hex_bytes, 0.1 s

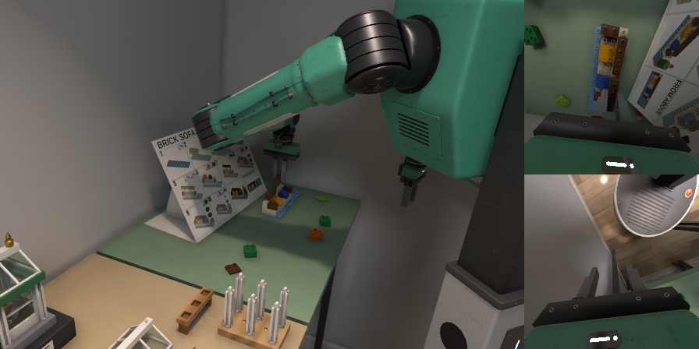R 503 525 1140, 0 100 -1, -61 0 -79, 50. L 96 513 1238, 0 100 1, -92 0 38, 15. Base. Camera 608, 3 38 92, 100 -7 0

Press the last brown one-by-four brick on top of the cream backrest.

8008008008008008008C78008097FC800800800EE4800800800
